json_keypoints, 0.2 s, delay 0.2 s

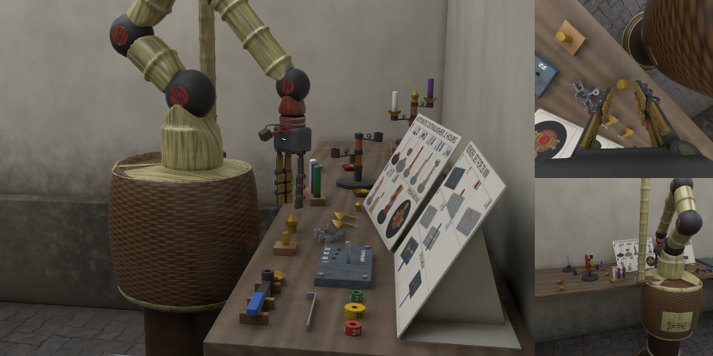R 306 15 88, -1 0 -100, -88 47 1, 43. Camera 945 -1457 499, -42 88 -22, 90 43 -1
{"arm": {"points": [307.5, 15.7, 207.7, 334.3, 0.6, 87.5, 278.4, 30.3, 88.0]}}

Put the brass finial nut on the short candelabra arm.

{"arm": {"points": [307.8, 15.3, 194.3, 334.6, 0.3, 74.1, 278.7, 30.0, 74.5]}}
